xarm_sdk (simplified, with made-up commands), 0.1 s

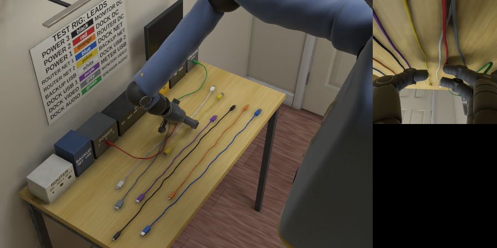R 761 -381 30, -5 -64 -77, 100 -8 0, 27, tips 0 -25 159, 15 26 162, -15 23 160. Base. Camera -13 810 1370, 39 -61 -69, -84 -55 0
arm.set_servo_cartesian([760.8, -381.0, 29.6, -179.9, 40.1, 85.6])
arm.set_gripper_position(150)
arm.move_thumb(0.0, -25.0, 158.7)
arm.move_index(15.2, 26.0, 162.5)
arm.move_middle(-15.2, 22.9, 160.3)
base.move(0.0, 0.0, 0.0)

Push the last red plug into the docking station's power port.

arm.set_servo_cartesian([765.2, -382.8, 40.8, -179.7, 30.6, 85.3])
arm.set_gripper_position(144)
arm.move_thumb(0.0, -24.9, 158.7)
arm.move_index(15.2, 23.4, 160.3)
arm.move_middle(-15.2, 22.5, 160.5)
base.move(-0.1, 0.1, 0.0)
